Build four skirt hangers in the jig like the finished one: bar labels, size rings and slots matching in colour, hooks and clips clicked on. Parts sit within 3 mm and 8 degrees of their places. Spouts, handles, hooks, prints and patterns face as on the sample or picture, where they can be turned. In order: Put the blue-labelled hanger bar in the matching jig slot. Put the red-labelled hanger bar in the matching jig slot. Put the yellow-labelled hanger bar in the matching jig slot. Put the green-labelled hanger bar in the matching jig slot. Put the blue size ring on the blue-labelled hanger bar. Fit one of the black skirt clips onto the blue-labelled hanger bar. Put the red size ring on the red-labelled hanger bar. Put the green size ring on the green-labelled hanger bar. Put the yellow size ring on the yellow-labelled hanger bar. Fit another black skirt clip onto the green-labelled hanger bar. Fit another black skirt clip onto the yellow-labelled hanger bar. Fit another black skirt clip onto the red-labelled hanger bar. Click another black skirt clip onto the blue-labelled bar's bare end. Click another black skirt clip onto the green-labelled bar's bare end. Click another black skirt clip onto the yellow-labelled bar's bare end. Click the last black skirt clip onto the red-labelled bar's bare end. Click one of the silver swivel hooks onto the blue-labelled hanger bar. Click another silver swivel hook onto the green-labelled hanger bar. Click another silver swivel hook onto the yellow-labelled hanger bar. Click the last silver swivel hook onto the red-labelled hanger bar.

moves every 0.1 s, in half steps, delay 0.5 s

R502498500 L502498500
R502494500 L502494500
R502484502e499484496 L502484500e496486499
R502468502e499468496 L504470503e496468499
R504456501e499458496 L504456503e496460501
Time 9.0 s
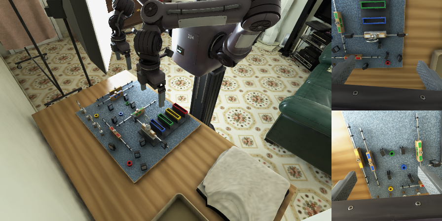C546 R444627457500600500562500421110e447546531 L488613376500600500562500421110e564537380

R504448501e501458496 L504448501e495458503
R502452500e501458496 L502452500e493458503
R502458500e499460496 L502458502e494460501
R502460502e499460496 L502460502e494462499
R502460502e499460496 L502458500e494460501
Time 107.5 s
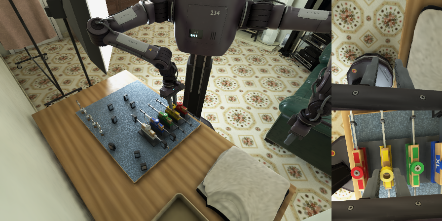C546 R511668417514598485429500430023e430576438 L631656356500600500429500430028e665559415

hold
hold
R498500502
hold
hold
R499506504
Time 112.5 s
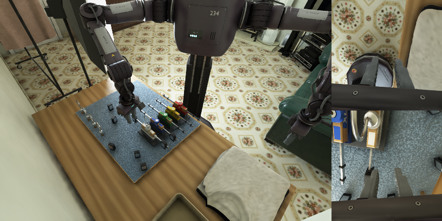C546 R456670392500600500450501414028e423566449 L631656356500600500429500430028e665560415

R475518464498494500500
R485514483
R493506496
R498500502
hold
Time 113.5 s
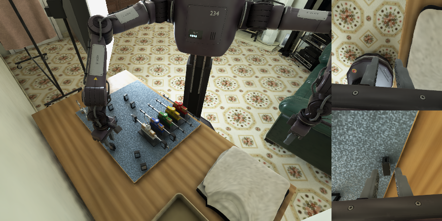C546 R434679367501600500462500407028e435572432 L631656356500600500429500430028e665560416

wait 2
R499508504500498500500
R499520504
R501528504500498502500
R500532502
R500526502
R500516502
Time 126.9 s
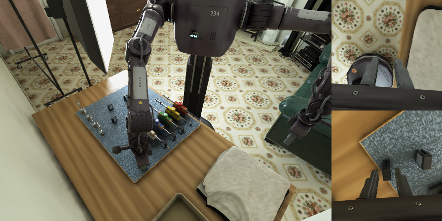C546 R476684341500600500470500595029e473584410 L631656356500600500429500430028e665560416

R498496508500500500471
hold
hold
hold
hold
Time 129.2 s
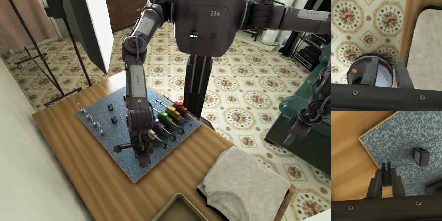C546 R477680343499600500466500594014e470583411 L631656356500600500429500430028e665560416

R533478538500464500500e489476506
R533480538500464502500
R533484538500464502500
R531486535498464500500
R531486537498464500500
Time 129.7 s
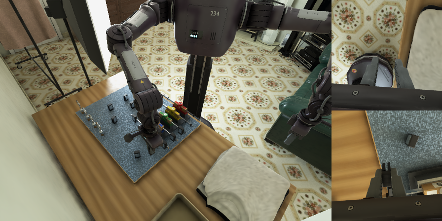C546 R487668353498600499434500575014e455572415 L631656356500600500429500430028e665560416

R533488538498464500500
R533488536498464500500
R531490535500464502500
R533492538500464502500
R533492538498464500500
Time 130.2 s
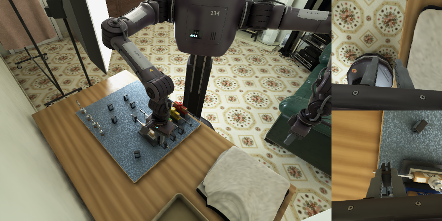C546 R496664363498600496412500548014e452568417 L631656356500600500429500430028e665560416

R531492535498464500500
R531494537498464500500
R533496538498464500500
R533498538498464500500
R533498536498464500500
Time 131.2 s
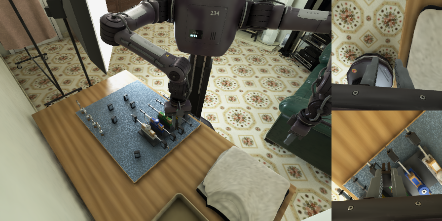C546 R515661382501600492402499479014e452565417 L631656356500600500429500430028e665560416

R533510536498466498500
R530516533498470500500
R523520527498474500500
R514520519500482498500
R508518512500490498500
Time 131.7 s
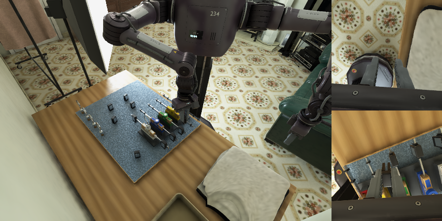C546 R524662391504600492414500449014e455564415 L631656356500600500429500430028e665560416

R503510507
hold
hold
hold
hold
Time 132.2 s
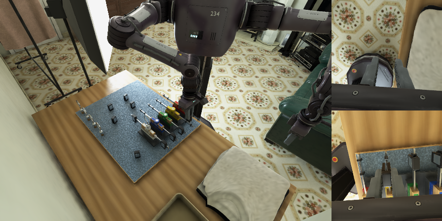C546 R531668398507599493429500430014e459567413 L631656356500600500429500430028e665560416

R498500500
R497500495
hold
R498500500
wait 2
R499504504
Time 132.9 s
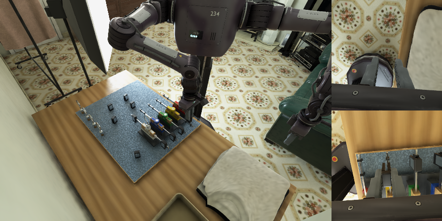C546 R531668397508599493429500430014e460568413 L631656356500600500429500430028e665560416

R500508502
R500506502
R499504504
R497504505
R494502507
R495502505501498504500
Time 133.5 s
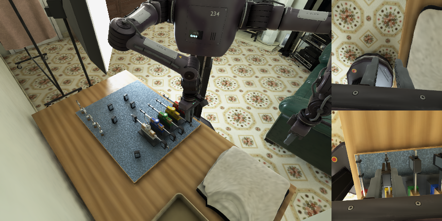C546 R531669397508599493429500430014e460568413 L631656356500600500429500430028e665560416

R497504504507500508500
R500506502510500510500
R500508500509500508500
R500504502505500505500
R498500502
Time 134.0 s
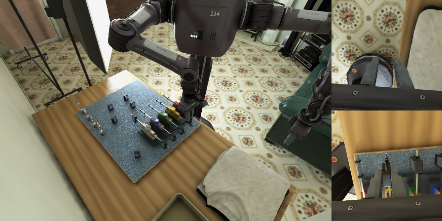C546 R531670397507599493429500429014e460569412 L631656356500600500429500430028e665560416

hold
hold
R499510504
R500522502502500502500
R500526502
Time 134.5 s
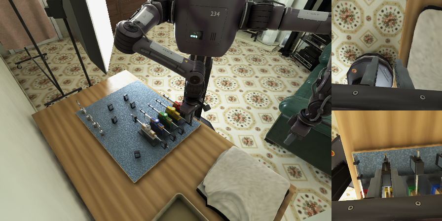C546 R531672397501600499429500429014e465569410 L631656356500600500429500430028e665560416

R500526502
R498518502
R498508502500500500512
hold
R499500504
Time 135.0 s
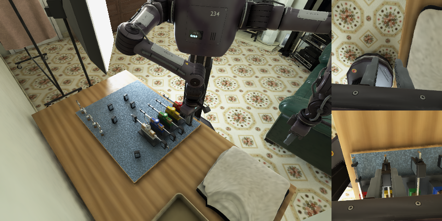C546 R531675397500600499429499429014e467571410 L631656356500600500429500430028e665560416

hold
hold
hold
hold
hold
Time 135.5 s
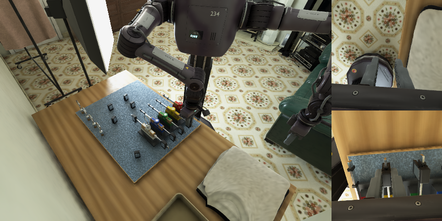C546 R531679397500600500429500429014e468573410 L631656356500600500429500430028e665560416

R500488502
R498474502500500498503
R496454501
R488436498500496500500e487454501
R472426486500486500500
R454426474500478500500
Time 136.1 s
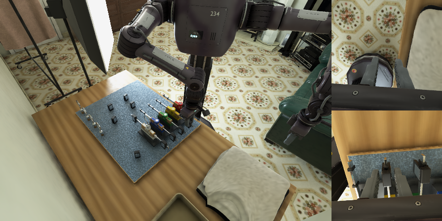C546 R531679397499600500429500429026e468573410 L631656356500600500429500430028e665560416

R436444464500472500500
R426468456500468500500
R422488453500466500500
R424500453500464500500
R424510455500464500500
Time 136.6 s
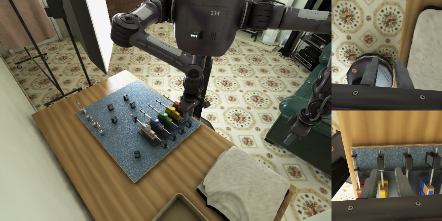C546 R525661393500600500436500423029e461561412 L631656356500600500429500430028e665560415

R424516455500466500500
R423522457500466502500
R424526455498464502500
R424532455498464500500
R424536455500464500500
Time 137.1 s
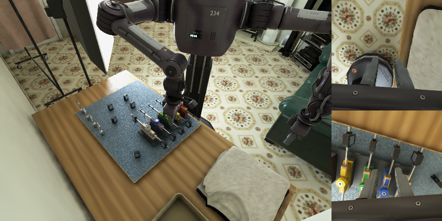C546 R507657381501600500462500408029e452555418 L631656356500600500429500430028e665560415

R424540455500464500500
R426542456498466500500
R436542462498470500500
R449538471500476500500
R467530483500484500500
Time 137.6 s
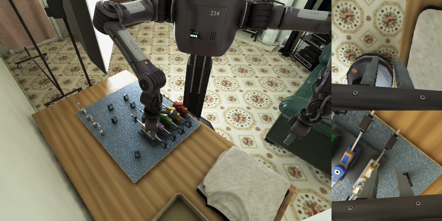C546 R483666367500600500498500400029e448557420 L631656356500600500429500430028e665560416

R481518492498492500500
R492508498
hold
hold
hold
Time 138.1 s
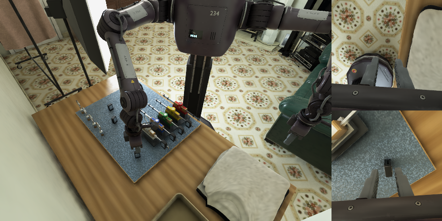C546 R468677357501600501523500403029e452564417 L631656356500600500429500430028e665560416

hold
R499510504500498500500
R499520506500494500500
R499530506
R499532504
R499526504
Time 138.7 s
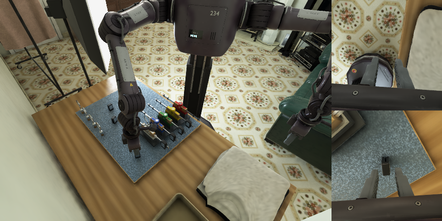C546 R467679356501600500524500403029e452564417 L631656356500600500429500430028e665560416

R500516502
R500508502
R499502504
hold
R497498504500500500471
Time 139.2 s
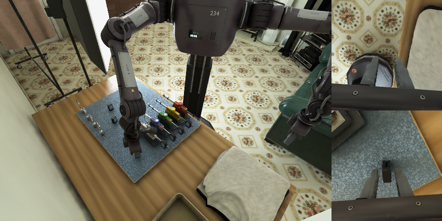C546 R467686357501600500527500404029e454569415 L631656356500600500429500430028e665560416

hold
hold
hold
hold
hold
hold
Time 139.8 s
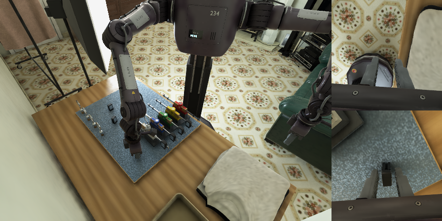C546 R467687357500600500527500404028e455570415 L631656356500600500429500430028e665560416

hold
R500488502
R501474504
R510456510500504500500
R525442519500510500500
R546436534500518498500
R563440548501526496500
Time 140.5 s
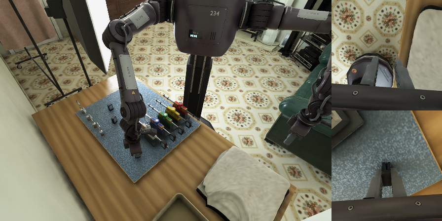C546 R467687357500600500527500404014e454570415 L631656356500600500429500430028e665560416

R572450554501530496500e487472512
R578462557501532496500
R582470558501534496500
R582474558501536496500
R582478558501534496500
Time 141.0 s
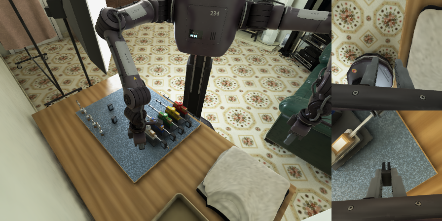C546 R477672363502600500514500401014e448560420 L631656356500600500429500430028e665560416

R583484560501534496500
R585488561499536496500
R585490561499536496500
R583494560498536498500
R583500560498534498500
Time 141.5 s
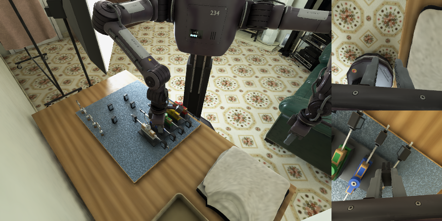C546 R500663379505600499481500402014e446557421 L631656356500600500429500430028e665560416

R584504558499534496500e551520470
R582510558499534496500
R569520551498530498500
R555526540498524498500
R533524525498516498500
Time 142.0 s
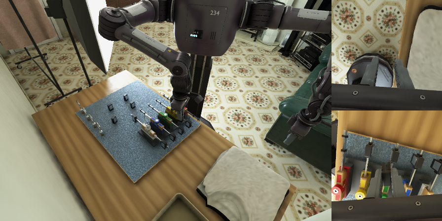C546 R521661394506600496453500412014e452561417 L631656356500600500429500430028e665560415

R514520513498508498500
R503510505
hold
hold
hold
